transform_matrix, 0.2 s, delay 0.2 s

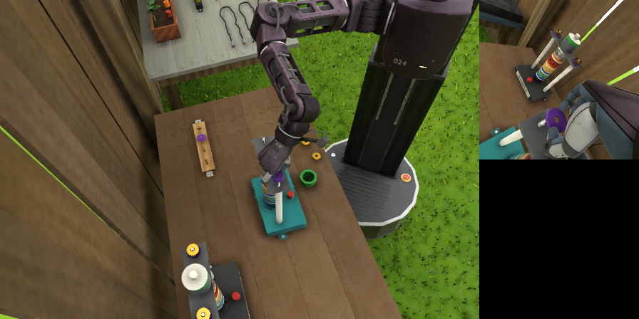R 592 -226 316, 0 0 -100, 92 -40 0, 18, tips 14 18 91, 14 59 92, 5 37 54, -8 33 50, -18 33 45. Base. Camera 1005 -42 1099, -45 -32 -83, -43 90 -10
matrix: 0.396 0.918 -0.001 0.592 0.918 -0.396 -0.002 -0.226 -0.002 0.000 -1.000 0.316; gripper: 0.018; thumb: 0.014 0.018 0.091; index: 0.014 0.059 0.092; middle: 0.005 0.037 0.054; ring: -0.008 0.033 0.050; little: -0.018 0.033 0.045
base: 0.000 0.000 0.000

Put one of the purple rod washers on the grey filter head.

matrix: 0.383 0.924 0.003 0.594 0.924 -0.383 0.001 -0.220 0.002 0.003 -1.000 0.305; gripper: 0.003; thumb: 0.014 0.021 0.089; index: 0.015 0.054 0.090
